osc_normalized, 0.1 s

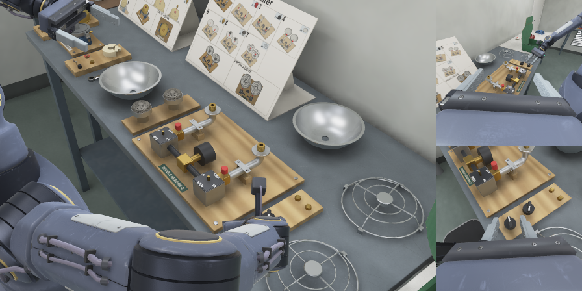R 426 -243 47, 36 62 -69, 87 -50 1, 45. L 367 236 296, 48 -84 -26, -87 -48 -7, 110. Base. Camera 39 -691 765, 44 62 -65, 81 -58 -1

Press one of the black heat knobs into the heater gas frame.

[0.001, 0.002, 0.003, -0.026, 0.011, 0.000, 0.19, 0.000, 0.000, 0.000, 0.000, 0.000, 0.000, -1.00, 0.000, 0.000, 0.000]
